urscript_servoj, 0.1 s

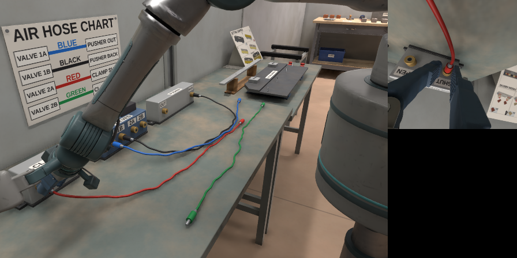R joints -60 80 63 88 -24 -60, 517 656 914, 63 30 -72, -43 90 0, 24. Torso joints 412. Base. Camera -148 726 1346, 71 -56 -44, -62 -79 0
servoj([-1.0543, 1.3970, 1.0917, 1.5296, -0.4105, -1.0553])
rq_move(187)
set_torso([0.412])
set_base([0.000, 0.000, 0.0000])

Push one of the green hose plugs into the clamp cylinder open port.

servoj([-1.0550, 1.3173, 1.2318, 1.3202, -0.3912, -0.8744])
set_base([0.000, 0.000, -0.0004])
